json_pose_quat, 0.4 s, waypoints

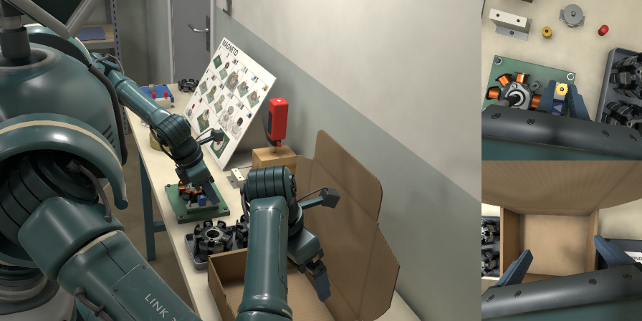R 417 -178 149, 36 10 -93, 26 -97 0, 110. L 385 230 50, 43 0 -90, 0 -100 0, 24. Base. Camera 95 -741 720, 30 82 -49, 94 -33 3
{"right": {"position": [0.417, -0.178, 0.149], "rotation": [0.025, -0.974, -0.128, -0.187], "gripper": 0.110}, "left": {"position": [0.385, 0.230, 0.050], "rotation": [0.001, -0.975, 0.001, -0.221], "gripper": 0.024}, "base": [0.000, 0.000, 0.000]}

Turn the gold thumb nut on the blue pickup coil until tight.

{"left": {"position": [0.386, 0.230, 0.049], "rotation": [0.001, -0.985, 0.000, -0.175], "gripper": 0.034}}
